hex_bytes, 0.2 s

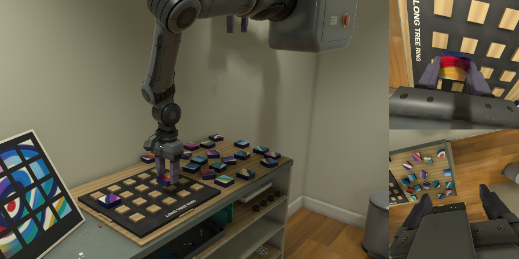R 187 69 1643, 0 100 0, 66 0 75, 94. L -80 490 1039, 0 100 0, -74 0 67, 49. Base. Camera 577, 0 31 95, 100 -1 0

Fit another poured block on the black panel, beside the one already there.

800800800800800800000AD888083180080080092C800800800
